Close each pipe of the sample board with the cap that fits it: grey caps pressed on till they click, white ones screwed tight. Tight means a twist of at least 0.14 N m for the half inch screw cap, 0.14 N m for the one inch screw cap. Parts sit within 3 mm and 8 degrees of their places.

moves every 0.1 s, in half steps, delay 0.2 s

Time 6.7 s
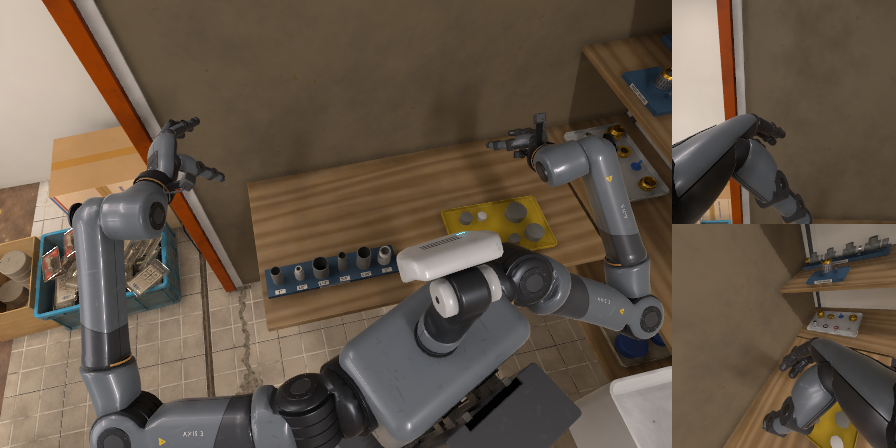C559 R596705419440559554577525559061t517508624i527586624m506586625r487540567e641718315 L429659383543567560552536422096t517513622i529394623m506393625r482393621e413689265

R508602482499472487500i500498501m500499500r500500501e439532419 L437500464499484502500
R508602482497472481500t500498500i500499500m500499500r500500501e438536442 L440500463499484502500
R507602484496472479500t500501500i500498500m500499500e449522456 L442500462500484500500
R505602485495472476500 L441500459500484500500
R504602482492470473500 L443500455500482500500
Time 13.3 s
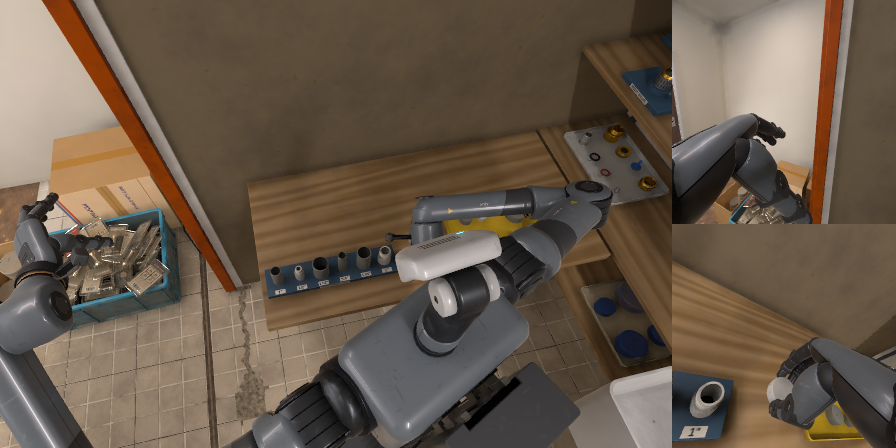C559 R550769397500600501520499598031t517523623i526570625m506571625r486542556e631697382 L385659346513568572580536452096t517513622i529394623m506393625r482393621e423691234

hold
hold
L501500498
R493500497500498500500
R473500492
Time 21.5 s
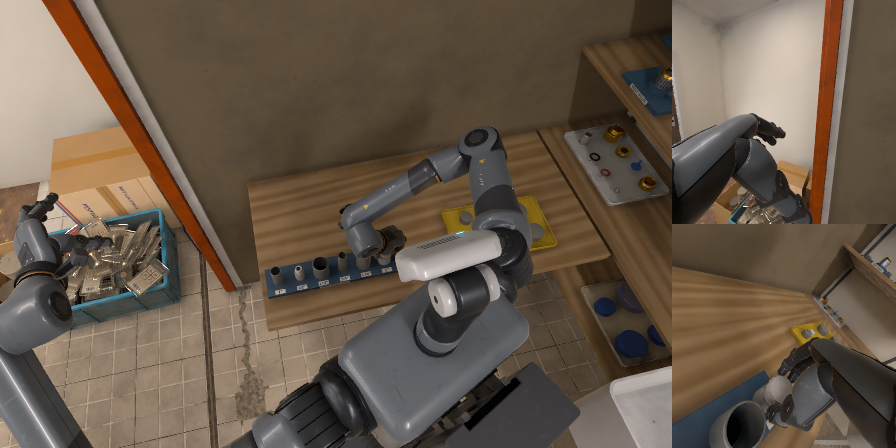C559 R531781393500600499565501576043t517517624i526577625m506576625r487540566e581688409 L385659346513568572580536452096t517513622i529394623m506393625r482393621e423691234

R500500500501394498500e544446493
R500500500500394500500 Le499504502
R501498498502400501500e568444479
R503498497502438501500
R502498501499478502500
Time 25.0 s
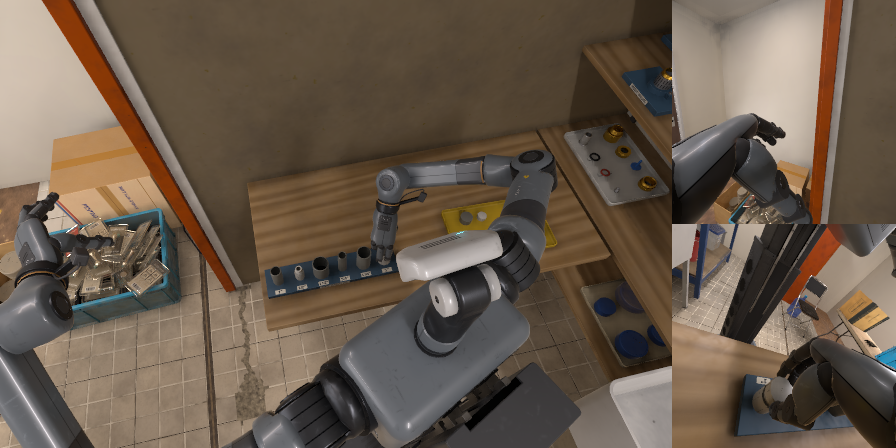C559 R532781392500600499474499403032t516522623i526570625m506569624r486543556e610698398 L385659346513568573580536452096t517513622i529394623m506393625r482393621e423691234

Rt504522494i499489497m500491497
Rt503514497i499493498m500495498
R503500499500496500500t501505500i500498500m500498500
R503500499500492500500t500499500i500500501m500499500
R503500499500482500500i500501500m500501500
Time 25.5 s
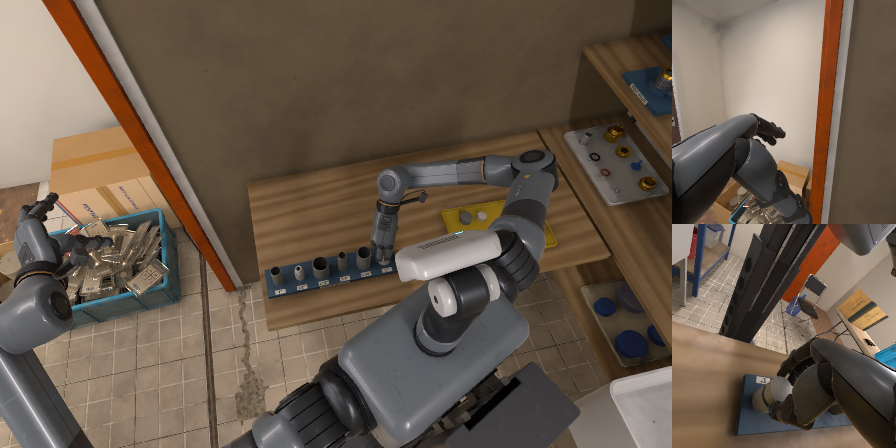C559 R532781392500600500475500403034t516521624i526571625m506570624r486543556e610698398 L385659346513568572580536452096t517513622i529394623m506393625r482393621e423691234

R501500498500468500500t500499500i500501500m500502500
R500500500500438500500t500499500i500502500m500502500
R498502499500410500500t500495500i500505500m500505500r500499502
R496500498500396500500i500504500r500499505
R496500498503392499500t500498500r500499505
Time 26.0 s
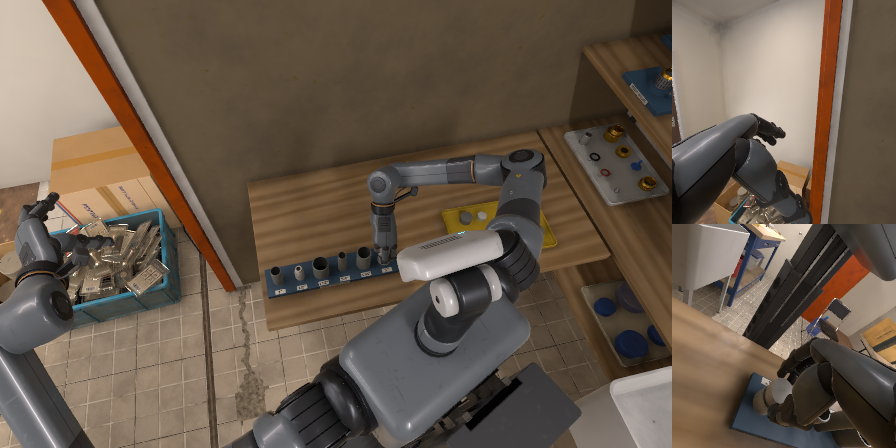C559 R532781392499600499520499402040t516517624i526574625m506574625r486543557e601701402 L385659346513568572580536452096t517513622i529394623m506393625r482393621e423691234

R498498499503392499500t500501500r500499505
R501498498501392498500r500499505
R501496498501390498500r500499504e447478516
R498496499501392498500r500499503
R498496499501390498500t500501500
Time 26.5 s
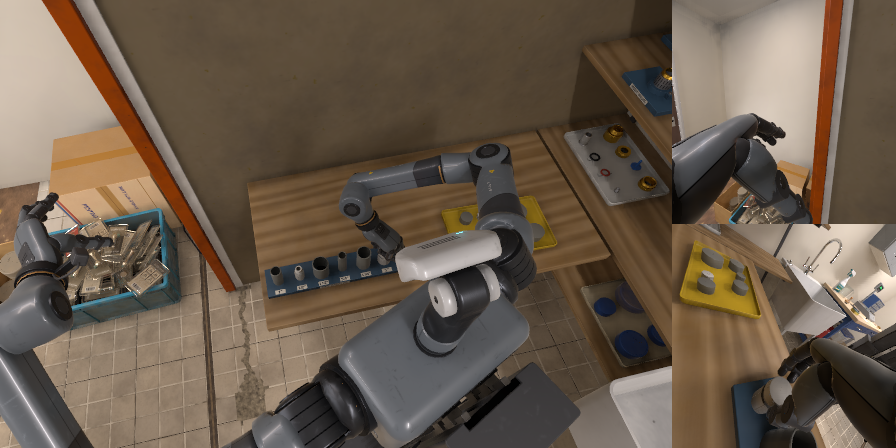C559 R532781392500600499594500465044t516516624i526577625m506577625r487541565e585699407 L385659346513568572580536452096t517513622i529394623m506393625r482393621e423691234

R498498499500392500500
R498500499502392501500
R500502500502392501500
R500502500500394500500
R500500500501392498500
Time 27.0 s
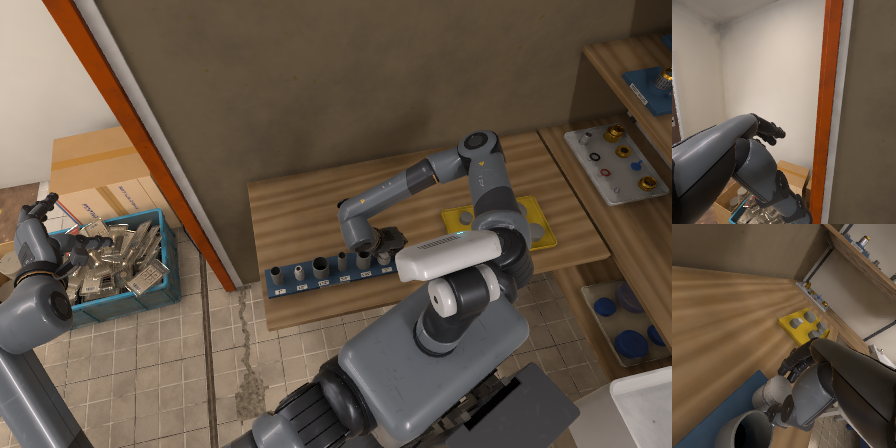C559 R531781392500600500579501561043t516517624i526577625m506577625r487540567e580691409 L385659346513568572580536452096t517513622i529394623m506393625r482393621e423691234

R500500500502394501500
R500500500502394501500
R503498499500394500500
R503498499500400500500e566440479
R503498499500438500500
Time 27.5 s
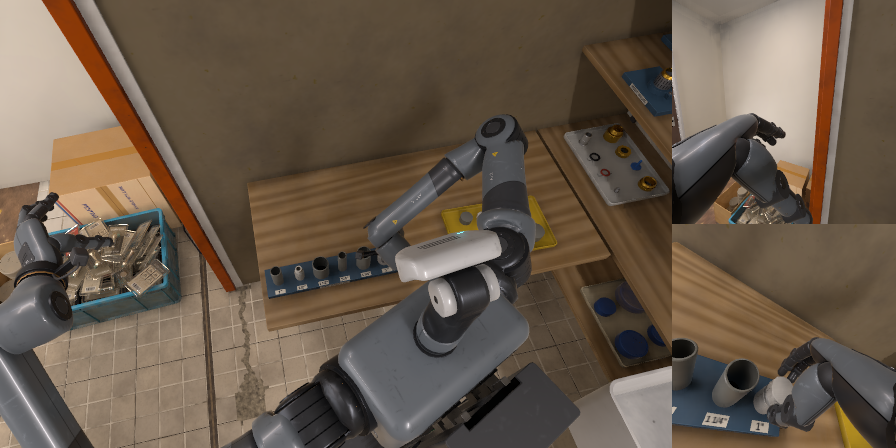C559 R531781392500600500491500600043t516517624i526577625m506577625r487540567e592678407 L385659346514568573580536452096t517513622i529394623m506393625r482393621e423691234

hold
R499500502499498502500
R497500501
hold
Rt500503500i500495500m500497500
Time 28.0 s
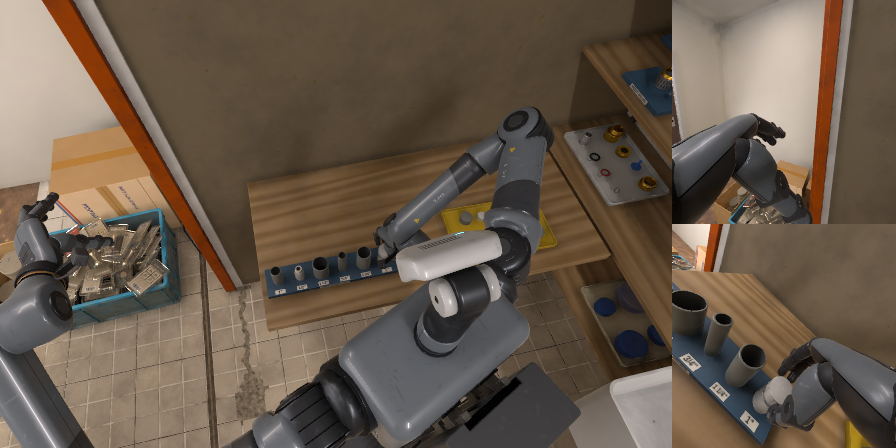C559 R531781392500600500464500593043t516517624i526577625m506577625r487540567e597673405 L385659346513568572580535452096t517513622i529394623m506393625r482393621e423691234

R500500500500504500500t500505500i499493500m500495500
R500500500500508500500t500505500i499493500m500495500
R500500500500516500500t500505500i500498499m500495500
R500502500500530500500t501507499i499494499m500496499
R500502500500562500500t503524493i499486496m500489496r500500498
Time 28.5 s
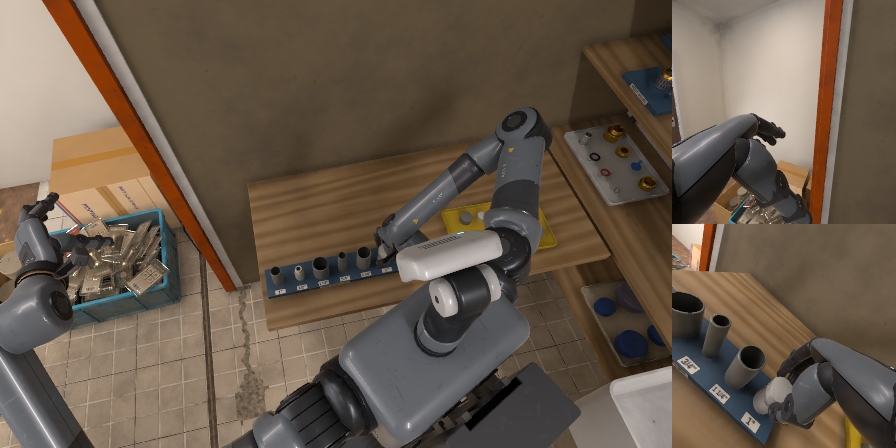C559 R531781392499600500470500595035t516520624i526572625m506572625r487540567e596674406 L385659346513568572580536452096t517513622i529394623m506393625r482393621e423691234

R501500498498592499500t504536487i498479494m500484493r500500497
R499502497498604499500t505539485i498477493m500482493r500500497
R499500497500608500500t504536486i498478493m500483493r500500497
R501500498500606500500t505534488i498479494m500484494r500500497
R503502497498608499500t504530490i498481495m500485495r500500497 L503498499
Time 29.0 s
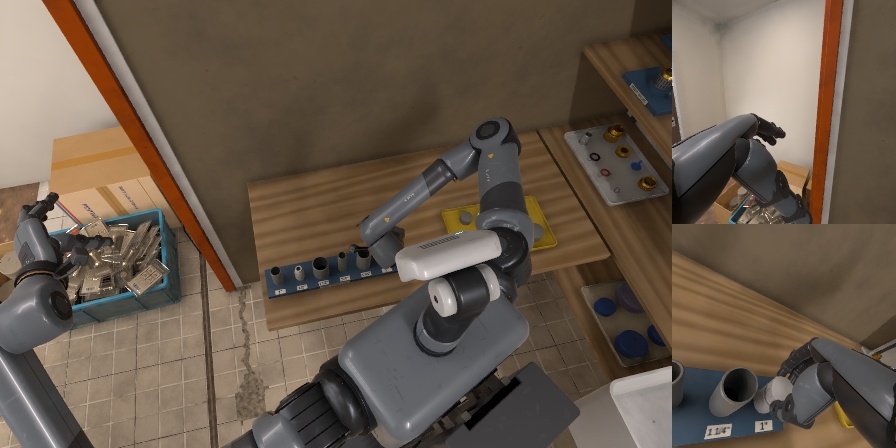C559 R531781393499600500557500582031t516524623i526571625m506571624r487540562e583687409 L385659346513568572580535452096t517513622i529394623m506393625r482393621e423691234

R502500496498606499500t504526492i499483496m500487496r500500497
R502500496500606500500t503522493i499485496m500490496
R502502496500606500500t502519495i499486497m500491497r500501497
R502502496499608502500t501517495i499488497m500492497e518522493
R502500496499606502500t500519495i499486497
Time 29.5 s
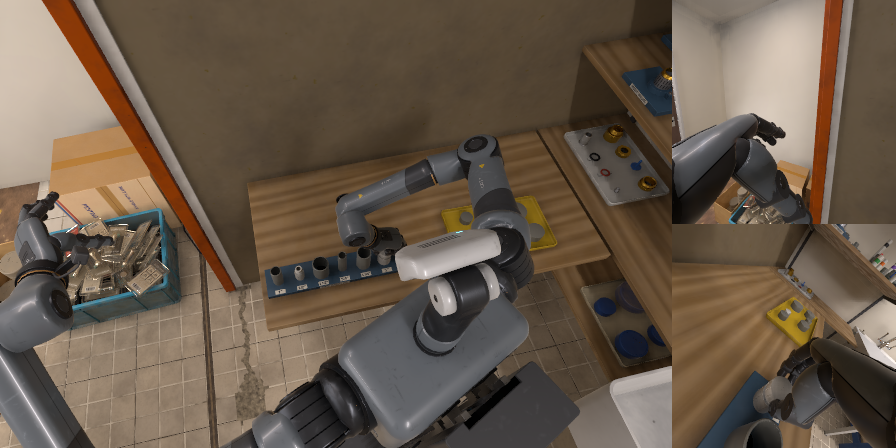C559 R532781393501600500600499496032t518523623i526572625m506571624r487541558e581698407 L385659346513568572580535452096t517513622i529394623m506393625r482393621e423691234

R502500496499606502500t500522494i499485496m500491497r500501499
R502500496499606502500t501529491i499482495m500488496r500502499 L500500496
R502500496499608502500t502532490i499481495m500487496
R501500498499608502500t502532489
R501500498501606503500t503532489
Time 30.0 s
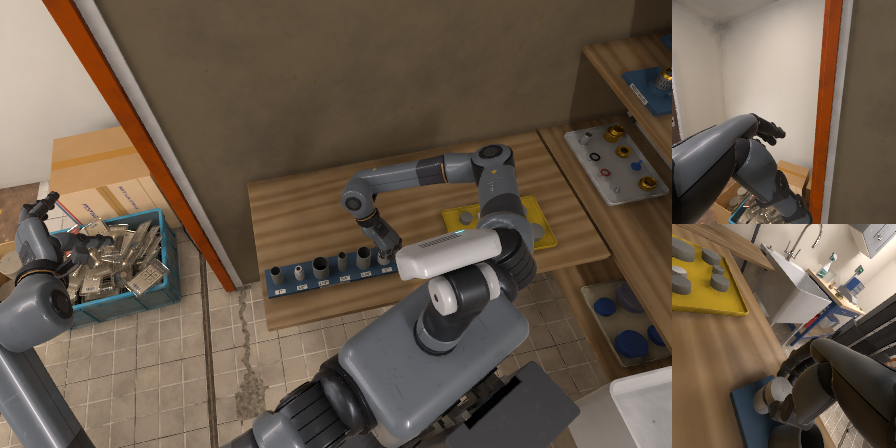C559 R532781393501600500558499419032t517522623i526570625m506569624r486543556e592702404 L385659346514568572580535452096t517513622i529394623m506393625r482393621e423691234

R501500498501608503500t503530490i499484495m500489496
R501500498501600503500t503528492i499485496m500490496
R500500500501562503500t503526492i499486496
R500500500501522503500t503524494i499487497m500492497
Rt504520495i499489497m500493497
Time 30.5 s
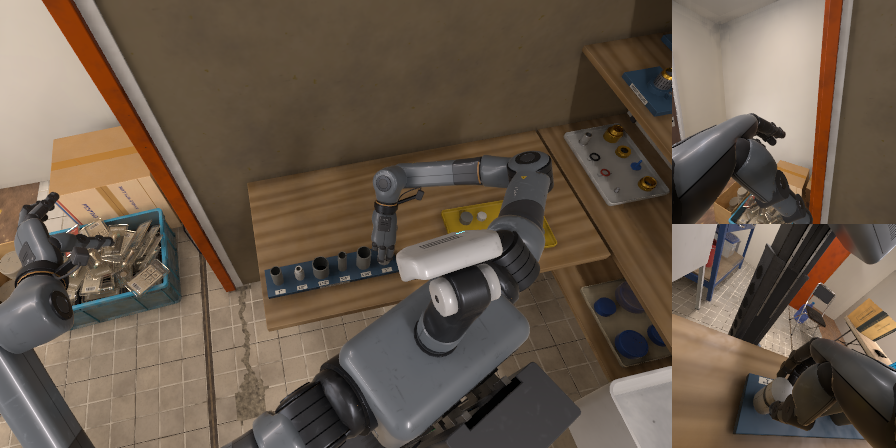C559 R532781392501600499476499403032t515522623i526570625m506570624r486543556e610699398 L385659346513568572580536452096t517513622i529394623m506393625r482393621e423691234

Rt504516497i499491498m500495499
Rt502512498i499493499m500496499 L500500500
R500500500500496500500t500504500i500497500m500499500
R500500500500492500500t499500500i500500499m500501500
R500500500500484500500t499499500i500501500
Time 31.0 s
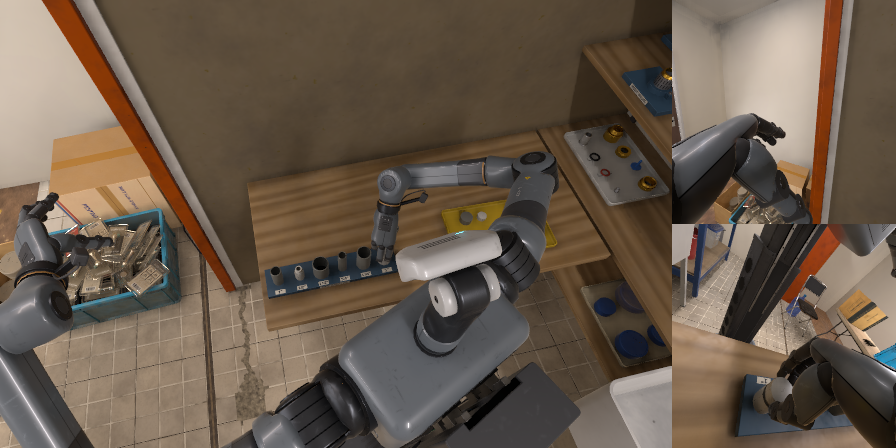C559 R532781392500600499476499403034t516520624i526571625m506570624r486543556e610699398 L385659346513568572580536452096t517513622i529394623m506393625r482393621e423691234

R500500500500470500500i500502500m500502500
R498500499500438500500t499498500i500502500m500502500
R498500499503408499500t500495500i500505500m500506500r500499502
R498500499503394499500i500504500m500505500r500499505
R498500499501392498500t501498500m500502500r500499505
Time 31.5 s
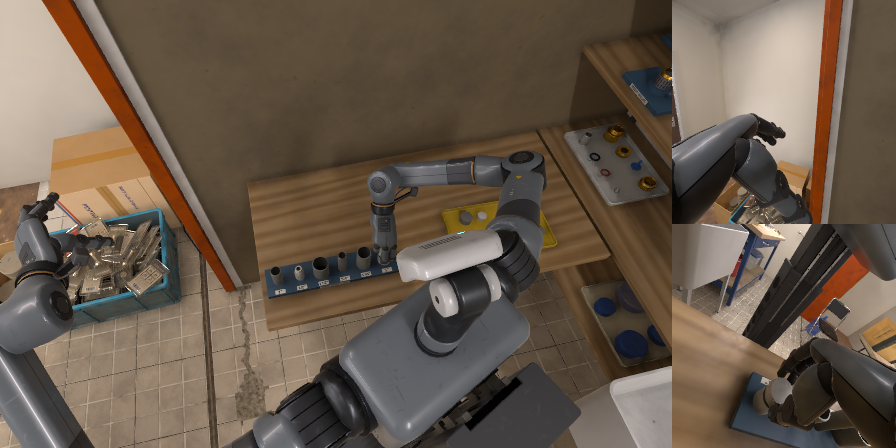C559 R532781392499600500521500402041t515517624i526574625m506574625r486543557e601702402 L385659346513568572580536452096t517513622i529394623m506393625r482393621e423691234

R498500499501392498500t501501500r500499505
R500498500501392498500t501502500r500499505
R501496498501394498500r500499504
R501494498501394498500r500499503e457472514 L502498501
R500494500501392498500
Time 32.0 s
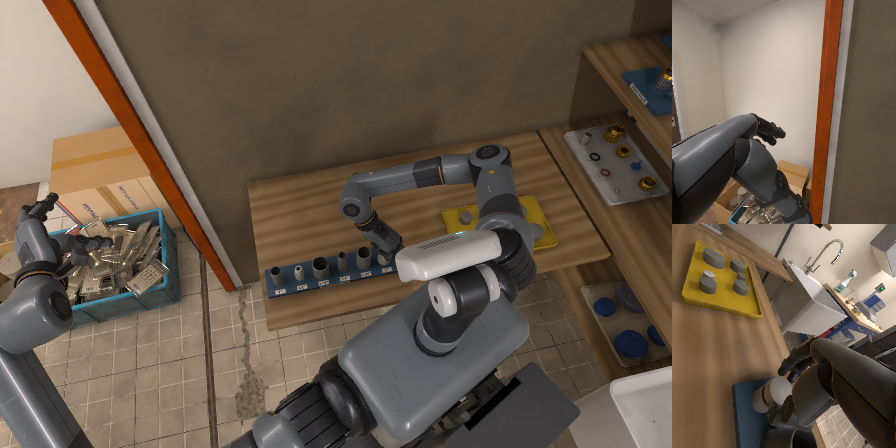C559 R532781392499600499594500465044t516516624i526577625m506577625r487541565e585701406 L385659346513568572580536452096t517513622i529394623m506393625r482393621e423691234

R498498499501392498500
R498502499502392501500 L501500498
R498502499502392501500
R501502498500392500500
R501502498500394500500
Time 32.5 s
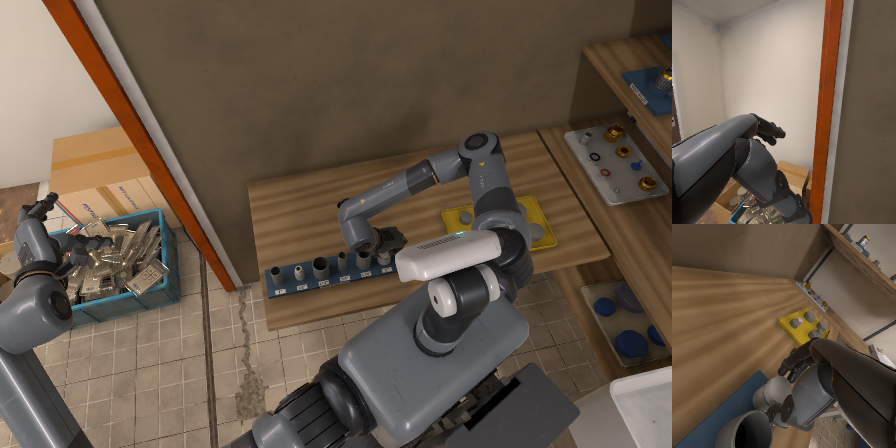C559 R531781392500600500572500569043t517517624i526577625m506577625r487540566e581692408 L385659346513568572580536452096t517513622i529394623m506393625r482393621e423691234

R500502500503394499500
R500500500502394501500
R502498501500394500500
R503498499500402500500
R503498499500438500500
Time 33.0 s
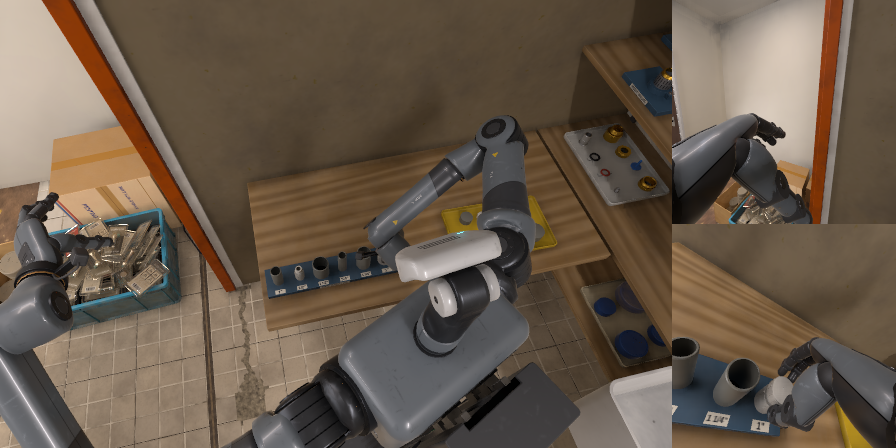C559 R531781392500600500490500600043t517517624i526577625m506577625r487540566e592679407 L385659346514568573580535452096t517513622i529394623m506393625r482393621e423691234

hold
hold
hold
hold
hold
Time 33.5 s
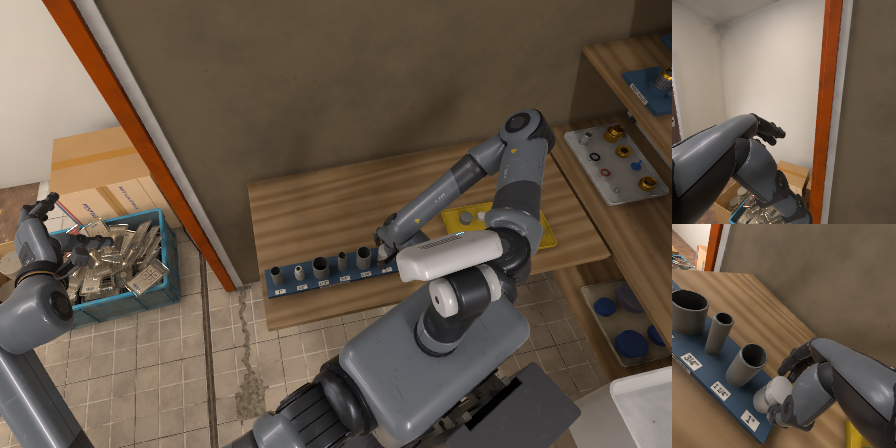C559 R531781392500600500463500593043t517517624i526577625m506577625r487540566e598674405 L385659346513568572580535452096t517513622i529394623m506393625r482393621e423691234

R502502501
hold
R499500502
hold
hold
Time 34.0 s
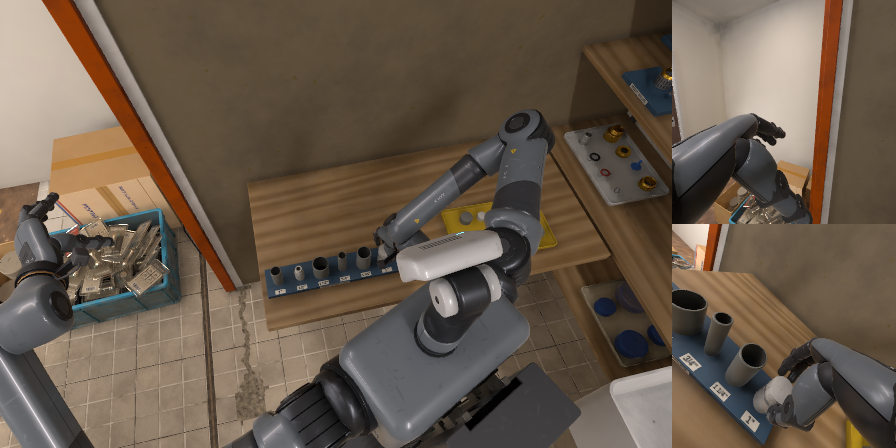C559 R531781392500600500464500593043t517517624i526577625m506577625r487540566e598674405 L385659346513568572580536452096t517513622i529394623m506393625r482393621e423691234

R501500498500502500500t500503500i500496500m500497500
R501500498500506500500t500505500i499494500m500495500
R498500499500516500500t500505500i499494500m500495500 L500500500
R498500499500532500500t500505500i499494500m500495500e471516511
R500500500500562500500t501501500i500498500m500499500
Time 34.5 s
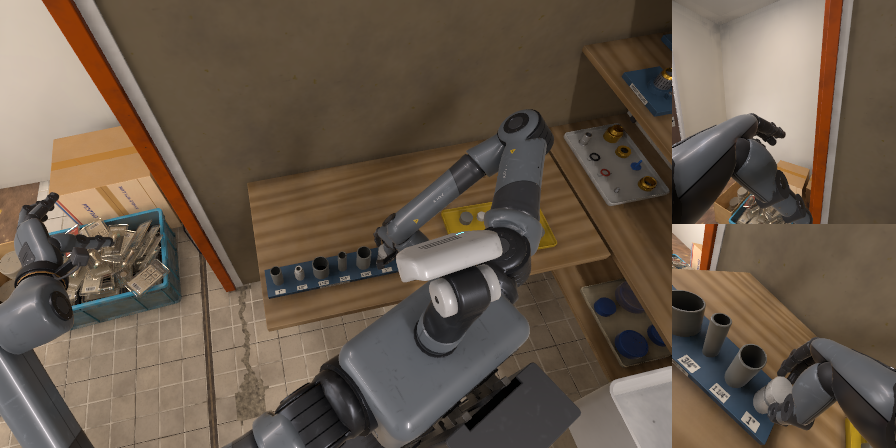C559 R531781392500600500473500596035t516520624i526572625m506572625r487540566e597675406 L385659346513568572580536452096t517513622i529394623m506393625r482393621e423691234

R500502500500590500500t502517496i499491497m500493497r500500499
R499502497500606500500t504532490i499483495m500486495r500500497
R499502497500608500500t505539485i498479494m500482493
R501500498498608499500t505537486r500500497e461550500
R501500498498608499500t505535487r500500497
